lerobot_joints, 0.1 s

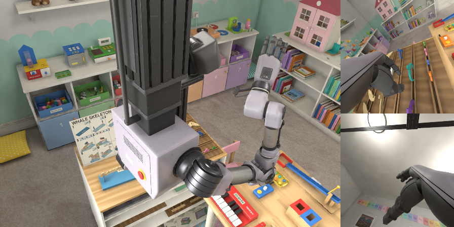R joints 57 6 132 -152 57 -170, 461 -76 909, 87 49 4, -3 -3 100, 96, tips 15 -12 123, 26 105 124, 5 106 125, -16 106 122, -40 102 103. L joints -9 8 102 -8 -58 26, 436 346 124, 2 0 -100, -94 -34 -2, 13, tips 15 -27 124, 22 -66 125, 5 -43 74, -11 -40 66, -27 -38 59. Torso joints 633. Base. Camera -400 -594 1388, 48 60 -64, 79 -61 2
{"right_j1.pos": 57.3, "right_j2.pos": 5.7, "right_j3.pos": 131.8, "right_j4.pos": -151.9, "right_j5.pos": 57.3, "right_j6.pos": -169.9, "right_grip.pos": 100, "right_thumb_x.pos": 15.0, "right_thumb_y.pos": -12.1, "right_thumb_z.pos": 123.1, "right_index_x.pos": 25.9, "right_index_y.pos": 105.5, "right_index_z.pos": 124.4, "right_middle_x.pos": 5.0, "right_middle_y.pos": 106.4, "right_middle_z.pos": 125.3, "right_ring_x.pos": -16.1, "right_ring_y.pos": 106.2, "right_ring_z.pos": 121.7, "right_little_x.pos": -39.7, "right_little_y.pos": 102.0, "right_little_z.pos": 103.2, "left_j1.pos": -8.8, "left_j2.pos": 7.5, "left_j3.pos": 102.0, "left_j4.pos": -7.9, "left_j5.pos": -57.8, "left_j6.pos": 25.9, "left_grip.pos": 13, "left_thumb_x.pos": 14.8, "left_thumb_y.pos": -26.7, "left_thumb_z.pos": 124.3, "left_index_x.pos": 22.1, "left_index_y.pos": -65.6, "left_index_z.pos": 125.3, "left_middle_x.pos": 5.0, "left_middle_y.pos": -43.4, "left_middle_z.pos": 74.3, "left_ring_x.pos": -11.3, "left_ring_y.pos": -39.8, "left_ring_z.pos": 66.0, "left_little_x.pos": -27.1, "left_little_y.pos": -37.7, "left_little_z.pos": 59.3, "t1.pos": 633.2, "forward.pos": 0.0, "left.pos": 0.0, "turn_left.pos": 0.0}

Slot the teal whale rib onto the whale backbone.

{"right_j1.pos": 57.4, "right_j2.pos": 5.8, "right_j3.pos": 131.8, "right_j4.pos": -151.8, "right_j5.pos": 57.3, "right_j6.pos": -169.8, "right_grip.pos": 100, "right_thumb_x.pos": 15.0, "right_thumb_y.pos": -12.0, "right_thumb_z.pos": 123.1, "right_index_x.pos": 25.9, "right_index_y.pos": 105.4, "right_index_z.pos": 124.4, "right_middle_x.pos": 5.0, "right_middle_y.pos": 106.3, "right_middle_z.pos": 125.3, "right_ring_x.pos": -16.1, "right_ring_y.pos": 106.2, "right_ring_z.pos": 121.8, "right_little_x.pos": -39.7, "right_little_y.pos": 102.0, "right_little_z.pos": 103.2, "left_j1.pos": -3.4, "left_j2.pos": 8.2, "left_j3.pos": 97.0, "left_j4.pos": -0.8, "left_j5.pos": -55.6, "left_j6.pos": 15.3, "left_grip.pos": 14, "left_thumb_x.pos": 15.0, "left_thumb_y.pos": -26.5, "left_thumb_z.pos": 124.3, "left_index_x.pos": 22.0, "left_index_y.pos": -65.5, "left_index_z.pos": 125.3, "left_middle_x.pos": 5.0, "left_middle_y.pos": -43.4, "left_middle_z.pos": 74.4, "left_ring_x.pos": -11.4, "left_ring_y.pos": -39.6, "left_ring_z.pos": 65.9, "left_little_x.pos": -27.5, "left_little_y.pos": -38.4, "left_little_z.pos": 58.9, "t1.pos": 633.2, "forward.pos": -0.1, "left.pos": 0.0, "turn_left.pos": 0.0}
